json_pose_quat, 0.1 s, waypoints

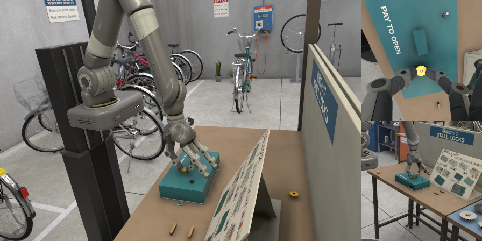R 457 -55 86, 7 -1 -100, 99 -11 7, 16, tips 0 -22 175, 30 112 167, 0 17 177, -30 112 167. Base. Camera 874 -759 599, -47 80 -38, 88 47 -10
{"arm": {"position": [0.457, -0.055, 0.086], "rotation": [0.026, 0.746, 0.665, 0.025], "gripper": 0.016, "thumb": [0.000, -0.022, 0.175], "index": [0.030, 0.112, 0.167], "middle": [0.000, 0.017, 0.177], "ring": [-0.030, 0.112, 0.167]}, "base": [0.000, 0.000, 0.000]}

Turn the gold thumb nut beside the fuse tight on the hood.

{"arm": {"position": [0.456, -0.054, 0.085], "rotation": [0.033, 0.932, 0.361, 0.014], "gripper": 0.001, "thumb": [0.000, -0.019, 0.174], "middle": [0.000, 0.013, 0.175]}, "base": [-0.001, 0.000, 0.000]}
